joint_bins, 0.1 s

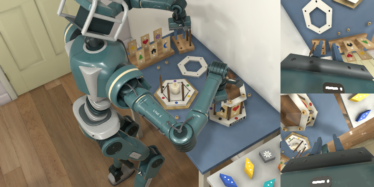R joints 108 89 -94 118 -83 102 -126, 340 -412 242, 0 0 -100, -42 -91 0, 36. L joints 90 20 -86 81 -95 98 -61, 522 87 200, 4 9 -100, -86 51 1, 29. Torso joints 405. Base. Camera -323 -1111 1413, 28 61 -74, 84 -53 -12

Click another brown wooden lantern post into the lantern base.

128 128 128 128 128 128 128 84 128 126 127 111 125 124 102 68 128 128 128 128
